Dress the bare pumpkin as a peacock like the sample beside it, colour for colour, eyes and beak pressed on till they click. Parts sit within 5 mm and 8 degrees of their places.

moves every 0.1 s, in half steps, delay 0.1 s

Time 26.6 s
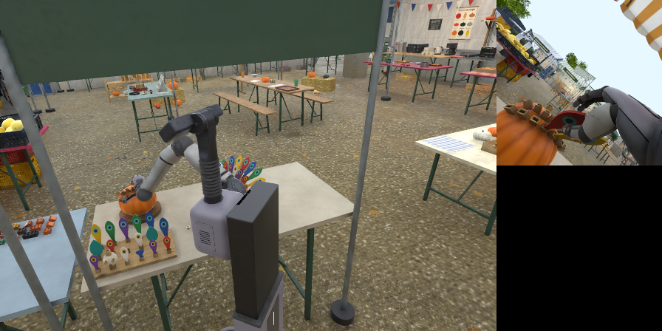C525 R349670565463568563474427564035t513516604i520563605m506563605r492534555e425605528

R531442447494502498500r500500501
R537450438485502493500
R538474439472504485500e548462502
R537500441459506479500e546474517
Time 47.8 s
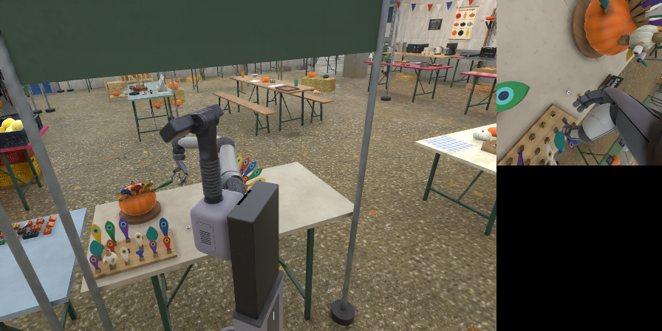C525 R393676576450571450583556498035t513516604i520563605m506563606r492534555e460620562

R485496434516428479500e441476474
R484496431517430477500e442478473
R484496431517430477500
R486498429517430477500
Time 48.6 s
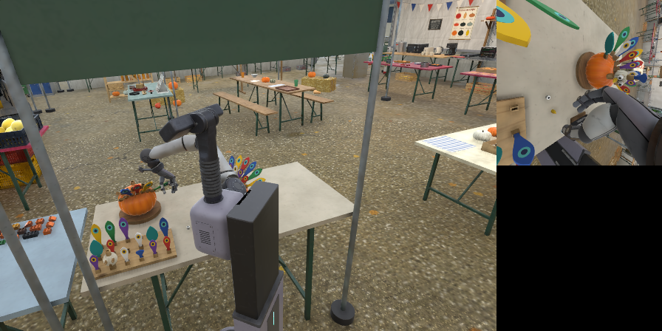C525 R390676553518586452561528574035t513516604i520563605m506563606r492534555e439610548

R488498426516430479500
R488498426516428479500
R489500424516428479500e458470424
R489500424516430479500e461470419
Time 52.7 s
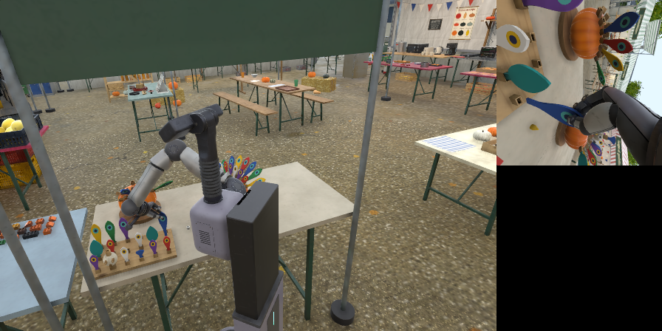C525 R386687527559577526464496593000t514532604i519544605m505542605r492534549e421604519

R505424598523480543500e584434532
R504434616527476550500e589440535
R505444626529474556500e591452536
R505450631530472557500r500501500e585466537
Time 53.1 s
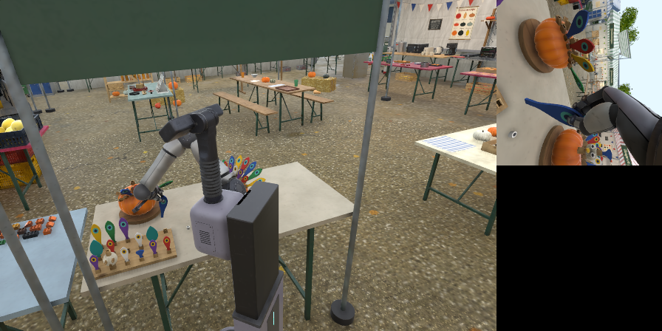C525 R386675547531584544457472585000t514532604i520544605m505542605r492535547e436594525

R502456631532472558500e578480542
R499464629530472557500e563494547
R491474620527476550500e542510550
R480488603523480543500
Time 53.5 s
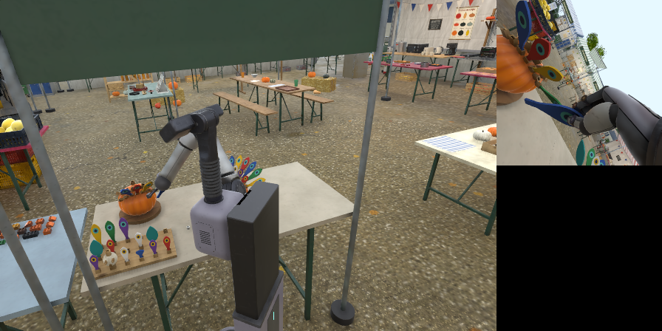C525 R385669570495579561459443571000t514532604i520544605m505542605r492536547e448592533

R472502577517484532500
R467512552513490520500
R470514528507494511500
R475512513504498505500
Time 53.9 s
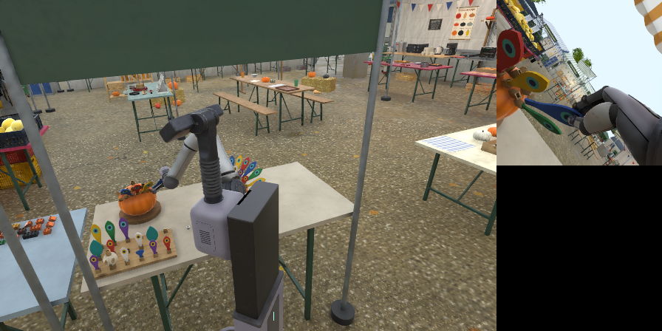C525 R379670582479572566463432563000t514532604i520544605m505542605r492536547e446597539

R485508505
R490506501
hold
R497500498
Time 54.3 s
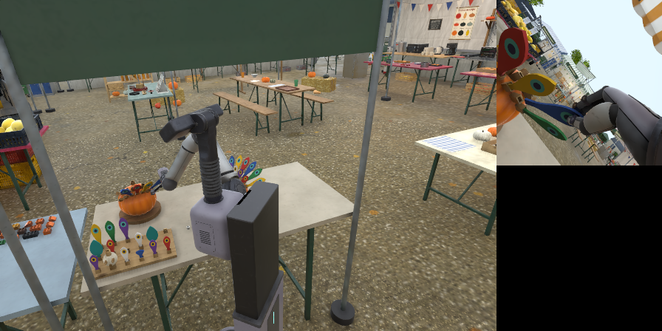C525 R377671583478572566464431563000t514532604i520544605m505542605r492536547e444598540

Rt501529484
R499498497
hold
hold
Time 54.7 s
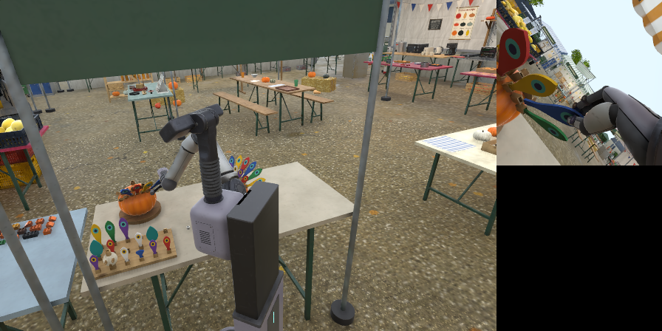C525 R377671583478572566464431563000t513531604i520543605m505542605r492536547e444598540

R499500497503498499500
R494502498507494497500
R491504499510490495500
R488504500511490493500
R488506500509492494500
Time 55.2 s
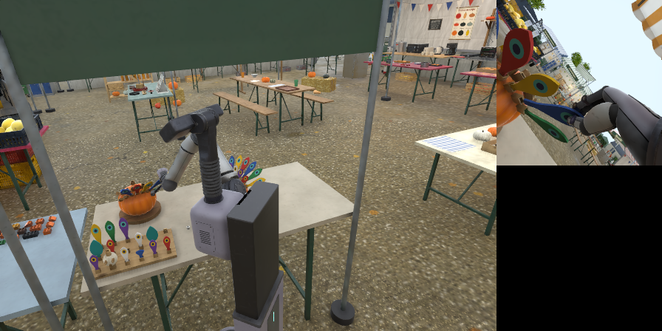C525 R376672583477570568461430560000t513531604i520543605m505542605r492536547e443599540

R490506501
R490506501
R490508501
R488508500
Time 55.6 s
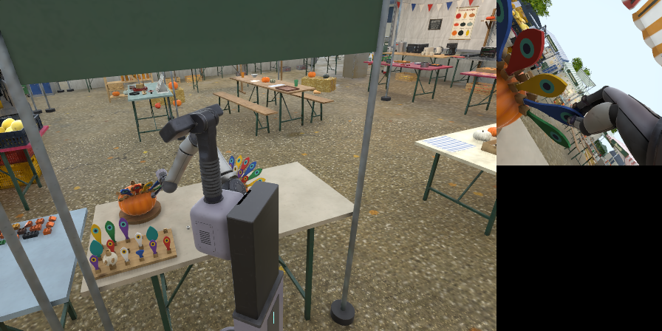C525 R374673584477568569457429555000t513531604i520543605m505542605r492536547e440600539

R488508500
R488506500
R488506500
R491506499
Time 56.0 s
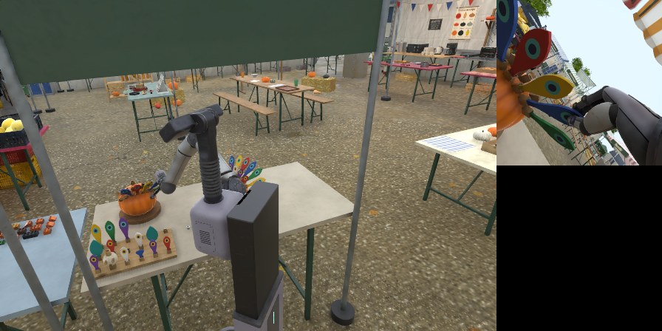C525 R372675584477568569457429556000t513531604i520543605m505542605r492536547e438602540

R490506501
R491506499
R492506497
R495502497
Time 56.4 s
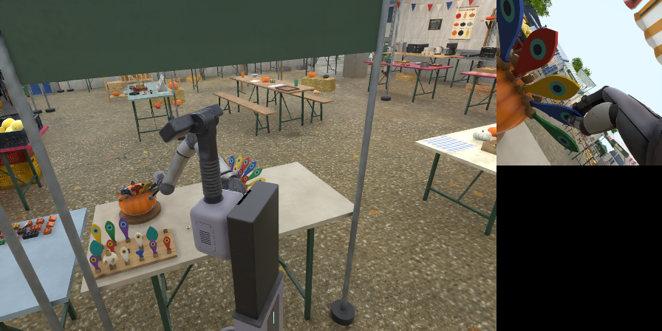C525 R370676585477568569457429555000t513531604i520543605m505542605r492536547e436603540

hold
hold
hold
Rt500516494i497491496m499492496
R497502501t499500500i500499500m500499500
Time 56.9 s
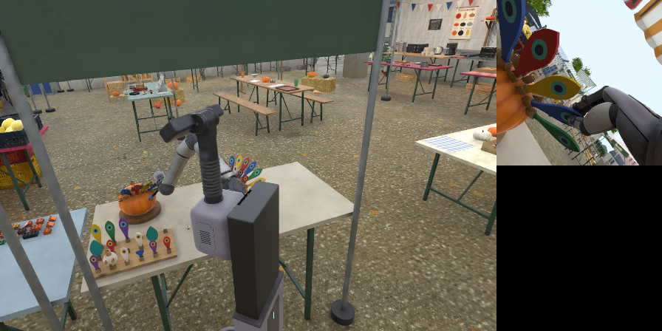C525 R370676585477568569457429555000t513531604i520543605m505542605r492536547e436604540

Rt500499500i500501500m500501500
R498500499t500498500i501503500m500503500
R499498497t501498499i500504499m500504499
R502496497t501493500i501511501m501511500r500499502
